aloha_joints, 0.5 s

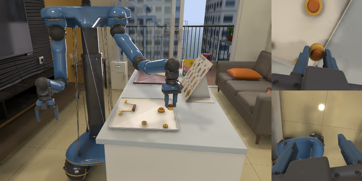R joints 9 4 111 0 -112 -9, 455 -273 785, 4 0 -100, 0 -100 0, 94. L joints 20 54 52 0 -106 157, 674 433 910, -1 0 -100, 4 100 0, 34. Torso joints 607. Base. Camera 1649 66 1361, -93 16 -34, 18 98 -1
[0.356, 0.940, 0.901, 0.001, -1.844, 2.744, 0.36, 0.153, 0.066, 1.935, 0.007, -1.953, -0.152, 1.00, 0.607, 0.000, 0.000, 0.000]

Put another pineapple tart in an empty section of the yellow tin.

[0.355, 0.942, 0.896, 0.001, -1.841, 2.745, 0.34, 0.154, 0.067, 1.933, 0.007, -1.951, -0.153, 1.00, 0.607, -0.121, 0.039, -0.001]
